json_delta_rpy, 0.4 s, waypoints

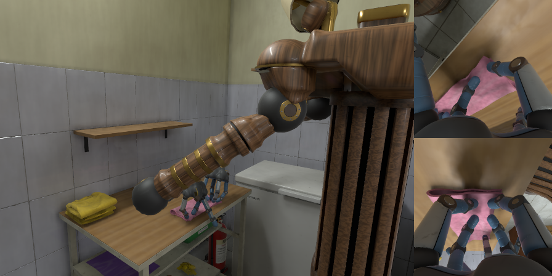R 562 -164 29, 0 34 -94, -70 67 24, 34, tips 0 -27 179, 27 -1 179, 0 26 179, -27 0 178. L 554 42 24, 14 0 -99, -1 100 0, 27, tips 0 24 177, 144 0 159, 0 -23 177, -144 0 159. Base. Camera -132 897 592, 56 -81 -17, -82 -58 3

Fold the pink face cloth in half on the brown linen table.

{"right": {"position": {"x": 1.0, "y": 0.0, "z": -4.0}, "rotation": {"roll": 0.1, "pitch": -0.1, "yaw": 0.1}, "grip": 0.20, "thumb": {"thumb_x": 0.0, "thumb_y": -5.8, "thumb_z": 2.5}, "index": {"index_x": 7.0, "index_y": -4.4, "index_z": 2.7}, "middle": {"middle_x": 0.0, "middle_y": 0.3, "middle_z": 0.2}, "ring": {"ring_x": -0.4, "ring_y": 0.0, "ring_z": 0.2}}, "left": {"position": {"x": 2.6, "y": 5.8, "z": -1.4}, "rotation": {"roll": 0.1, "pitch": 0.1, "yaw": -3.3}, "grip": 0.06, "thumb": {"thumb_x": 0.0, "thumb_y": -5.6, "thumb_z": -2.1}, "index": {"index_x": -13.9, "index_y": 0.0, "index_z": 10.4}, "middle": {"middle_x": 0.1, "middle_y": 9.1, "middle_z": -4.7}, "ring": {"ring_x": 13.5, "ring_y": 0.0, "ring_z": 10.7}}}
